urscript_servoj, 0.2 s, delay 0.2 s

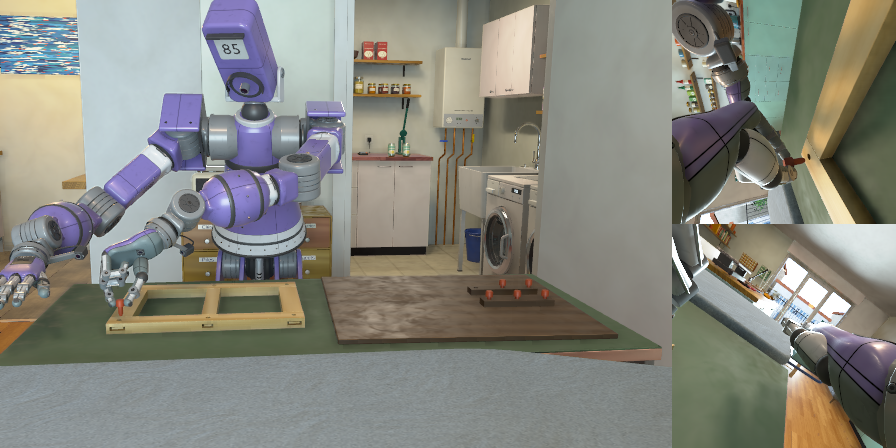R joints 71 35 -24 56 60 -30 -21, 737 -353 889, 47 7 -88, 87 12 48, 30, tips 55 104 74, 27 143 97, 4 153 102, -17 145 98. L joints 102 -9 -92 49 45 -28 -24, 670 -215 916, 76 4 -65, -4 100 1, 4, tips 15 -32 125, 16 -58 126, 6 -43 69, -10 -41 61. Torso joints 422. Base. Camera 1775 82 1243, -98 8 -17, 8 100 1
servoj([1.2358, 0.6068, -0.4117, 0.9802, 1.0495, -0.5213, -0.3661]) # right
rq_move(176) # right
set_thumb([0.055, 0.104, 0.074]) # right
set_index([0.027, 0.143, 0.097]) # right
set_middle([0.004, 0.153, 0.102]) # right
set_ring([-0.017, 0.145, 0.098]) # right
servoj([1.7817, -0.1632, -1.6053, 0.8589, 0.7885, -0.4860, -0.4103]) # left
rq_move(245) # left
set_thumb([0.015, -0.032, 0.125]) # left
set_index([0.016, -0.058, 0.126]) # left
set_middle([0.006, -0.043, 0.069]) # left
set_ring([-0.010, -0.041, 0.061]) # left
set_torso([0.422])
set_base([0.000, 0.000, 0.0000])

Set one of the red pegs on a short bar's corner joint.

servoj([1.2355, 0.6071, -0.4114, 0.9802, 1.0515, -0.5210, -0.3678]) # right
set_ring([-0.017, 0.145, 0.097]) # right
servoj([1.7821, -0.1666, -1.6113, 0.8433, 0.8326, -0.4590, -0.4537]) # left
rq_move(255) # left
set_thumb([0.015, -0.037, 0.123]) # left
set_index([0.016, -0.055, 0.125]) # left
set_middle([0.006, -0.043, 0.068]) # left
set_ring([-0.010, -0.041, 0.062]) # left
